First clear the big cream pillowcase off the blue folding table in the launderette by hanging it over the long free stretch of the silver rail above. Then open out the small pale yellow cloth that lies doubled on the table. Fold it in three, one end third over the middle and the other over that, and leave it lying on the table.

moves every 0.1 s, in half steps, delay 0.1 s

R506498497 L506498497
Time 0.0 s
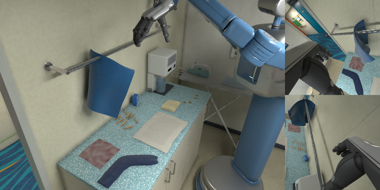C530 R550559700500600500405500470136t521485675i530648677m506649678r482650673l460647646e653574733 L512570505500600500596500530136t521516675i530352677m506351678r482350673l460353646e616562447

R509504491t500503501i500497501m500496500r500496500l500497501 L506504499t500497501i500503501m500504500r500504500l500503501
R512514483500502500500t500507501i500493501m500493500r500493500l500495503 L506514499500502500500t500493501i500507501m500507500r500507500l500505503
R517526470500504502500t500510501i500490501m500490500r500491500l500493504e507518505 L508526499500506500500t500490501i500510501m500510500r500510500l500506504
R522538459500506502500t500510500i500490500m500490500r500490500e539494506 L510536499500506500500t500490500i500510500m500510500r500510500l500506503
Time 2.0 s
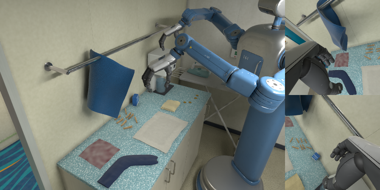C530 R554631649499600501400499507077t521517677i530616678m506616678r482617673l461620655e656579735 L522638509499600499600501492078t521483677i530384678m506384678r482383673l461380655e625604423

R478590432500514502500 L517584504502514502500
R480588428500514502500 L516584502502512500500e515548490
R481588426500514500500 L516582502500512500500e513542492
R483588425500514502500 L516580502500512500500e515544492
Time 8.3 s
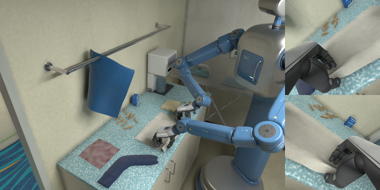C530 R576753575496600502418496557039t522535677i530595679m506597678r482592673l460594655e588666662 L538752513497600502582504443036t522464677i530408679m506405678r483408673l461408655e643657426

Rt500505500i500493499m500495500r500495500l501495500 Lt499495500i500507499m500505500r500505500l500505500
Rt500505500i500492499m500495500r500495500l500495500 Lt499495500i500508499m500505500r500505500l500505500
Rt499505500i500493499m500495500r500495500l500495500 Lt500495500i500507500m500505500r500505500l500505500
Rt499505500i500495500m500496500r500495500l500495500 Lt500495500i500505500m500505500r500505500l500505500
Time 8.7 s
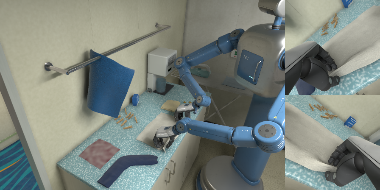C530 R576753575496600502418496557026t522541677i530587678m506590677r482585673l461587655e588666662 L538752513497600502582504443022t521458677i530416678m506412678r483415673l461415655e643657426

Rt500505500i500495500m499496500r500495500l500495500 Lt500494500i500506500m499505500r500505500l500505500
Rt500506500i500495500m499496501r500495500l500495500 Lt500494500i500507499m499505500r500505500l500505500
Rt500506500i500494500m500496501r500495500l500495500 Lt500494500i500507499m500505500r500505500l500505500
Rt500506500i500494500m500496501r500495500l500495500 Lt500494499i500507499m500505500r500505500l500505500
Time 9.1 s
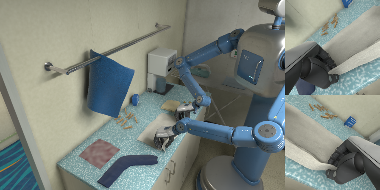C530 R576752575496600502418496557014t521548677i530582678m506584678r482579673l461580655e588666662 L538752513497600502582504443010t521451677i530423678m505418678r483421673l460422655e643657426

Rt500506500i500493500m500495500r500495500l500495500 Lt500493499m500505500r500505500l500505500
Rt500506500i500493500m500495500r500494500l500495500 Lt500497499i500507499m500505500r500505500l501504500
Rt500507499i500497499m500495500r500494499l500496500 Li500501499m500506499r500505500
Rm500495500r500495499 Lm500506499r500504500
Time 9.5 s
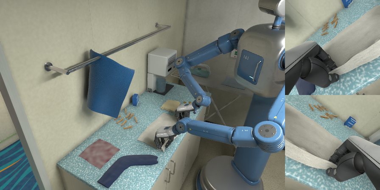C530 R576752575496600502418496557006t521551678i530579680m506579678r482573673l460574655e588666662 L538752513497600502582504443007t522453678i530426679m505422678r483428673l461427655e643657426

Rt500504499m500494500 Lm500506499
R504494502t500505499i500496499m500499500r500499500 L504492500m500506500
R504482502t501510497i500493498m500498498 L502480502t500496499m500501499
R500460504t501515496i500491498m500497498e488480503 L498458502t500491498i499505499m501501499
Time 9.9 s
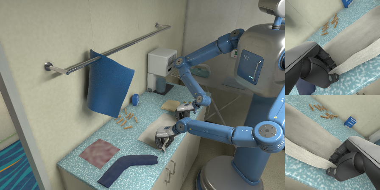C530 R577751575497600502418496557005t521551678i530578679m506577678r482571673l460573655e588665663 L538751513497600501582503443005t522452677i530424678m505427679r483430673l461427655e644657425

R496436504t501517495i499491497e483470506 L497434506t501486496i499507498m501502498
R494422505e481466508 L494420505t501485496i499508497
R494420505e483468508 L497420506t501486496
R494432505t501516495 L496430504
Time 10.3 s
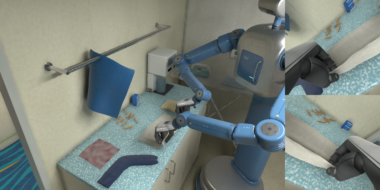C530 R576738575497600501418497557004t521552678i530577679m505577678r482571673l460573655e584659665 L536737514496600502582504443004t521450677i530425678m506425678r483430673l461427655e642651422

R496448504502500500500 L498448504i500507498
R500470502 L500470502
L500486502
hold
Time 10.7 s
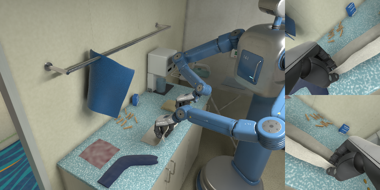C530 R575730576497600502418496557004t521552678i530577679m505577678r482571673l460573655e583657666 L536730515497600502582504443004t522450677i530425679m506425678r483430673l461427655e641648421

L502498500
hold
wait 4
R494486505 L497486506
R485472512500498500500 L487472514502498502500
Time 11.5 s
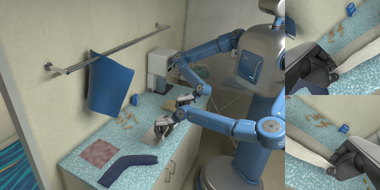C530 R575730576497600502418496557004t521552678i530577679m505577678r482571673l460573655e583657666 L536730515497600502582503443004t522450677i530425679m506425678r483430673l461427655e641648421

R470450523 L475450525
R461434533500496502500e490446539 L466436534502496504500e464478522
R452420542500496502500e491432547 L457418543503496506500e455472529
R447412546502496502500e496428553 L453412546503494506500e451470532
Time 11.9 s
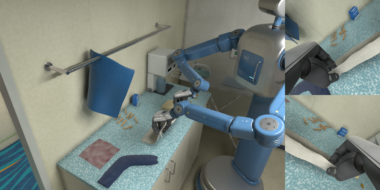C530 R568720581496600502417496555004t521552678i530577679m505577678r482571673l460573655e582647674 L530720520495600503583506444004t522450677i530425679m506425678r483430673l461427655e635644425

R448410552502496502500e505430560 L454410554503496506500
R452412556502496502500e511432563 L458412559503496506500
R459416567e522432572 L468416570505498507500
R468420576500498502500e535434579 L473418578505498509500
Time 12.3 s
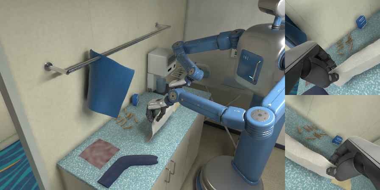C530 R558703592496600503415495553004t521552678i530577679m505577678r482571673l460573655e584633687 L520703531492600505584510447004t522450677i530425679m506425678r483430673l461427655e626638432

R475424585e547436581 L479424583505500509500
R480426587502500502500e551438581 L484426586505500509500
R482426587502500502500 L488428586505500509500
R483422582 L487424582505500509500
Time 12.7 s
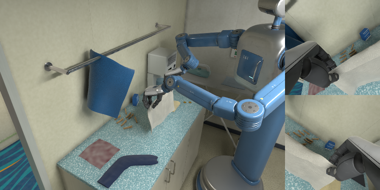C530 R552688609495600503415494553004t521552678i530577679m505577679r482571673l460573655e595620704 L515688549486599509584516448004t521450677i530424679m506425678r483430673l461427655e618635441

R486414576502500502500 L488414574505500509500
R492406567 L493406565505500509500
R496398557502500504500 L500400554507500509500e473464531
R501394548502500504500 L503394546507500509500
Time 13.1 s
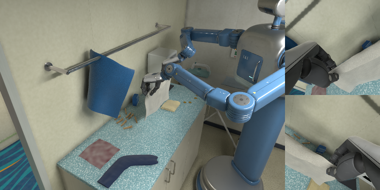C530 R549671624494600504415493553004t521552678i530577679m505577679r482571673l460573655e608610716 L512671564480597512583523448004t522450677i530424679m506425678r483430673l461427655e612629449

R503390540502500504500 L504390538507500509500
R502388534504500504500 L506390536505500509500
R499388530504500504500 L501390530505500509500e479454525
R495388527504500504500t501515496e509470507 L497386530505500507500e479448527
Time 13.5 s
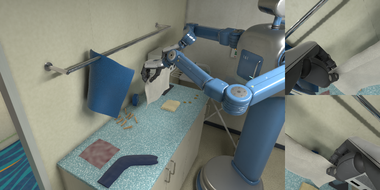C530 R549649633491599505415490552004t521552678i530577679m505577679r482571673l460573655e614603721 L512649572474595515581530450004t521449677i530424679m506424678r483430673l461427655e608621453

R491388527505502506500 L493386527505500507500e479446529
R487386526505502506500 L489386525505500507500e480446533
R482388522505500507500r500499500 L482388522505500507500e482444532
R478390517505500507500 L480390520505500506500
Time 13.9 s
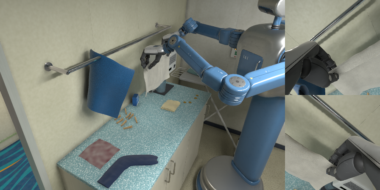C530 R547627639488599508416485552004t521553678i530578679m505578679r482571673l460573655e615597721 L509627578470594518579535451004t522449677i530424679m506424679r482430673l461427655e604609458

R481408512505500507500e487472489 L481408512503500506500t501488497
R485428510505500507500e493468493 L485426512
R485436508505500507500e497462494 L487438508502500504500
R483428510505500507500e495466494 L483432510502500504500m500505498
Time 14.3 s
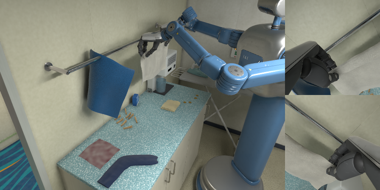C530 R542610642483598511417480552003t521553678i530578679m505578679r482570673l460573655e613591720 L505610582468593520579538451004t522449677i530424679m506424679r482429673l461427655e602600463

R476418515505500509500e495464493 L476418515503500506500
R464410522507500511500e493468491 L463410524503500506500
R449418532508500513500e493478493 L450418536503500506500t501488497e486440574
R436438539508500513500 L436438543e491422580
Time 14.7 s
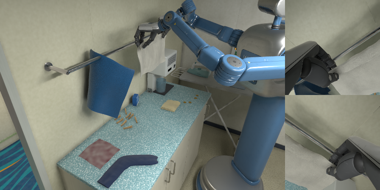C530 R535594646478596514418473551003t521553678i530578679m505578679r482570673l460573655e612585718 L498594586466592521577540451004t521449677i530424679m506424679r482429673l461427655e600590473

R425464547508500513500 L425460549502498504500e496410587
R423482549508500513500 L421478549e501418597
R423496549506500513500 L421492547t501488496e502436610
R427506545506500513500 L424500543e504460622
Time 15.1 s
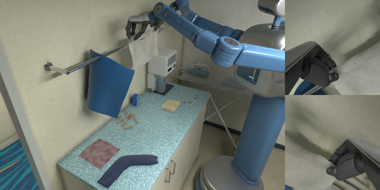C530 R519587656471594519420466549003t521554678i530578679m505578679r482570673l460573655e613585719 L482588596466592522578540451004t521449677i530423679m506424679r482429673l461427655e600572491

R432518542506500513500 L430510538e503486633
R446532534505500511500 L443526533e502516623
R463548524 L460546523
R477556513503500506500 L477558513501498506500
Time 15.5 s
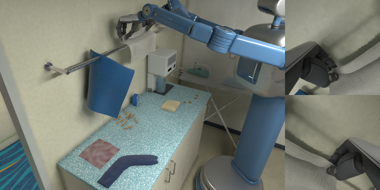C530 R506591664466591522422460548003t521554678i530579679m505578679r482570673l460573655e614588720 L468591604466591522577540451004t522449677i530424679m506424679r482429673l461427655e600572512

R486550504 L488552503
R494536499 L498536498
L504516498
R506502499
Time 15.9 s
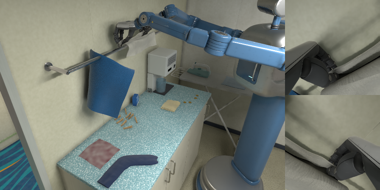C530 R502601666465591523423458547003t521554678i530579679m505578679r482570673l460573655e616591722 L464601606464591522577542452004t522449677i530424679m506424679r482429673l461427655e599577513

hold
hold
hold
R502498498 L508498497
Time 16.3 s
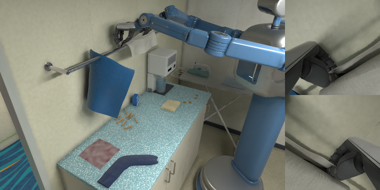C530 R503601666464591523423458548003t521554678i530579679m505578679r482570673l460573655e616591722 L465601606464591522577542452004t522449677i530424679m506424679r482429673l461427655e599577514

R502498496
hold
R504496496
hold
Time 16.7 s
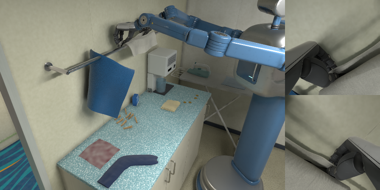C530 R502601666464591523423458547003t521554678i530579679m505578679r482570673l460573655e616591722 L464601606464591522577542452004t522449677i530424679m506424679r482429673l461427655e599577513

hold
hold
hold
hold
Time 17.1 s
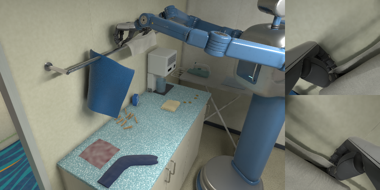C530 R502601666464591523423458547003t521554678i530579679m505578679r482570673l460573655e616591722 L465601606464591522577542452004t521449677i530424679m506424679r482429673l461427655e599577514

hold
hold
hold
hold
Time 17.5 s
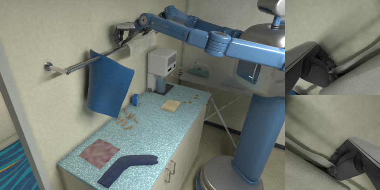C530 R502601666464591523423458547003t521554678i530579679m505578679r482570673l460573655e616591722 L465601606464591522577542452004t521449677i530424679m506424679r482429673l461427655e599577513

hold
hold
hold
hold
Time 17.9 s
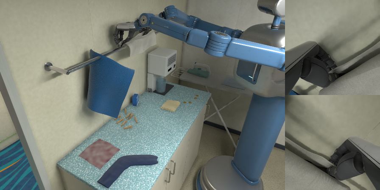C530 R502601666464591523423458547003t521554678i530579679m505578679r482570673l460573655e616591722 L465601606464591522577542452004t521449677i530424679m506424679r482429673l461427655e599577513

hold
hold
hold
hold
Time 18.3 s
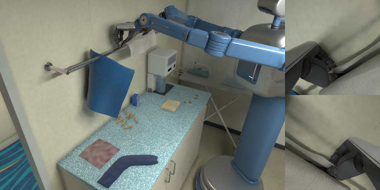C530 R502601666464591523423458547003t521554678i530579679m505578679r482570673l460573655e616591722 L465601606464591522577542452004t521449677i530424679m506424679r482429673l461427655e599577513

hold
hold
hold
hold
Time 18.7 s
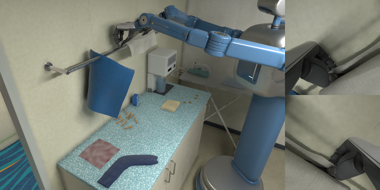C530 R502601666464591523423458547003t521554678i530579679m505578679r482570673l460573655e616591722 L465601606464591522577542452004t521449677i530424679m506424679r482429673l461427655e599577513

hold
hold
hold
hold
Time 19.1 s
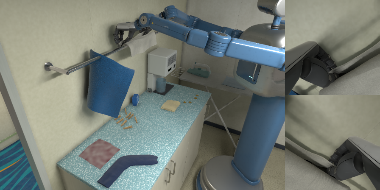C530 R502601666464591523423458547003t521554678i530579679m505578679r482570673l460573655e616591722 L465601606464591522577542452004t521449677i530424679m506424679r482429673l461427655e599577513

hold
hold
hold
hold
hold
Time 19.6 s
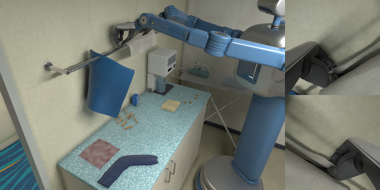C530 R502601666464591523423458547003t521554678i530579679m505578679r482570673l460573655e616591722 L465601606464591522577542452004t521449677i530424679m506424679r482429673l461427655e599577513

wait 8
R504492498t501512496i500492497m501496497r500502500l500501500 L508492497t501489497i499507497m500504498r500499500l499498500
R504490498t501501498i500501499m500504499r500510500l499509501 L508490497t500498499i499497499m500496499r499490500l499491501
R504488498t500489499i500515500m500513499r500519500l499518501 L508488497t500509500i500487500m500487499r500484500l499480501
R504488500t500484500i500516500m500514499r500524501l500521500 L508488497t500514500i500487499m500482500r500480500l498480500
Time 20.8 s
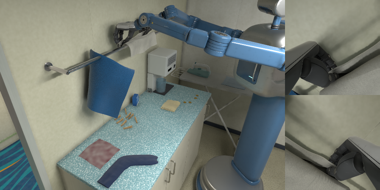C530 R502600666464591523423458548006t521553677i530581679m506582678r482576673l460579656e616591721 L464600606464591522577542452006t521448676i530421679m505421679r482423673l460421656e600577514

R504488500t500485500i500513499m500512500r500514500l501513499 L508488497t500514501i500486500m500486500r501486499l501487499
R504488498t500493500i500504499m500505500r500507499l501508499 L508488497t500507500r500491499l501493499
R504488498t500497500 L510488497i500496500m500499499r500496500
R504488498t500497500r500501500 L510488497
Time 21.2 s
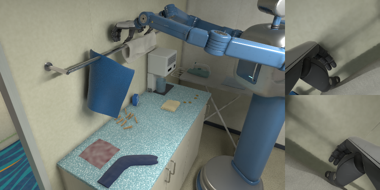C530 R502598666464591523423458548034t521539676i530595678m505595678r482595672l461597655e615590721 L464598607464591522577542452036t521462677i530405678m505405678r482405672l461403655e600576516

R504490498 Ll500499500
Rt500498500
hold
Rt500499501
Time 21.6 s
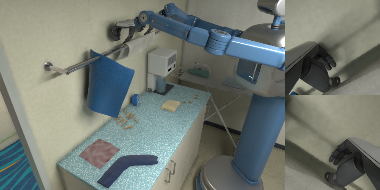C530 R502597666464591523423458547037t521537676i530595678m505595678r482596673l461599655e615590721 L464597607464591522577542452036t521463676i530405678m505405678r482404673l461401655e600576516

hold
hold
Rt500501500
R506496497 L513496494
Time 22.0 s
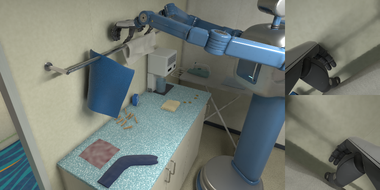C530 R502597666464591523423458547037t521536677i530595678m505595678r482596673l461599655e615590721 L464597607464591522577542452037t521463676i530405678m505405678r482404673l461401655e600576516

L515496492
R506494497
hold
Lt499500500
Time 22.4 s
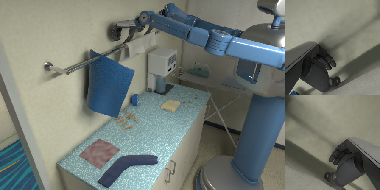C530 R502597666464591523423458548037t521537677i530595678m505595678r482596673l461599655e615590721 L465597606464591522577542452036t522462676i530405678m505405678r482404673l461401655e600575514

R504498500
hold
hold
R507482495t500499500i500502500m500502500r500502500l500502500 L511482495t501503500i500498500m500497500r500498500l500498500
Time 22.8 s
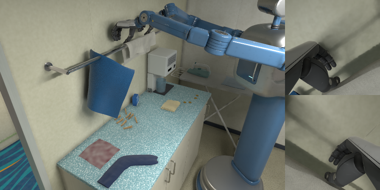C530 R502597666464591523423458547037t521537677i530595678m505595678r482596673l461599655e615590721 L465597606464591522577542452036t521462676i530405678m505405678r482404673l461401655e600575514

R513464492t500495500i500505500m500505500r500505500l500505500 L517464492t501507501i500494500m500494501r500494500l500494500
R519442488t500492500i500508500m500508500r500508500l500509500 L525442487t501511500i500491500m500491500r500491500l500491500
R528434483t500490500i500510500m500510500r500510500l500510500 L532434482t500511500i500490500m500490500r500490500l500490500e508468501
R543446473t500492500m500508500r500508500l500508500 L545442473t500507500i500493500l500493500
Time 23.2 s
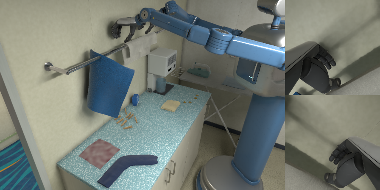C530 R504590665464591522423458547050t521531677i530602678m505602678r482603673l460606655e613588720 L467590605464591522577542452052t522471677i530397678m505397678r482396673l461393655e601570510

R556466465i500504500 L560462465
R568482458e498486496 L569478456
R577488449 L579488449
R586498446 L588496446
